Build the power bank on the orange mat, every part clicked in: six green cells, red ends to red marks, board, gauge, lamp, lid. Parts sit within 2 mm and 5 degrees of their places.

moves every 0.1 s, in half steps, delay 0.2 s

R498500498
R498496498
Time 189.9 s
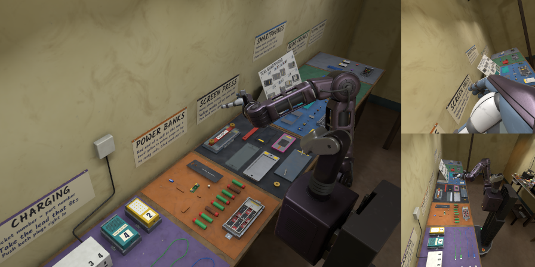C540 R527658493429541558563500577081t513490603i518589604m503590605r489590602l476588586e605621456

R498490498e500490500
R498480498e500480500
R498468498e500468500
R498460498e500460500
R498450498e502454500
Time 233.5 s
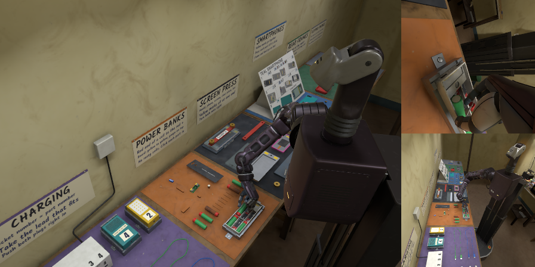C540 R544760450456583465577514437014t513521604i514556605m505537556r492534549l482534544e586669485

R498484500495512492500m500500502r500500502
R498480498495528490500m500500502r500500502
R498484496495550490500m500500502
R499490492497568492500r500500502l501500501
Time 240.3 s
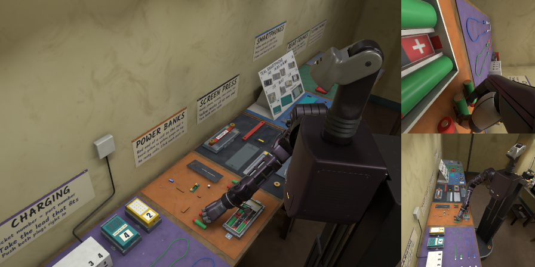C540 R505767443454580539435500424007t513525604i513551605m506537561r492534554l482533549e584688468

Rr500500498
R498496500m500500497r500500498l500500498
R498486500
R500470498t502513496m500500497r500500498l500500498
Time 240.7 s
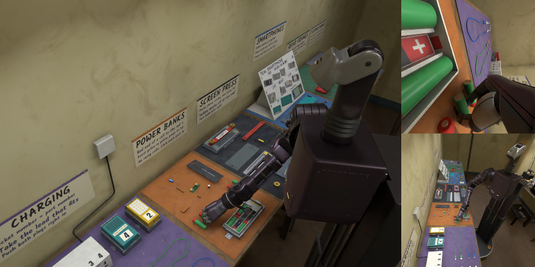C540 R505766443454580539435500424006t513525604i513551605m506537557r492533551l483533547e584688469

R506454498500496500500
R514446499498486500500
R538456501498464502500m500501498r500501498l500501499
R562474503496440504500
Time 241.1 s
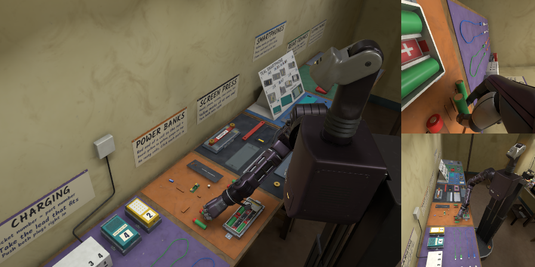C540 R506760443453580538437500423006t513525604i513551605m506537554r492533550l482533545e584685472

R584490504494422504500
R590498505492412501500
R594502505492408499500t501513496r500501499l500501499
R592504507492408499500
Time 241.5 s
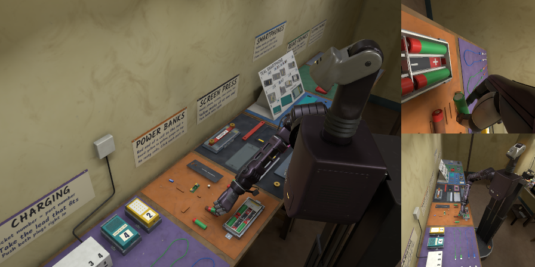C540 R518756443441580515471496404007t513525604i513551605m506538553r492534548l482534544e589675480

R590504507492410499500
R588504507492410497500
R584504506492412495500
R576506504494416496500r499501499
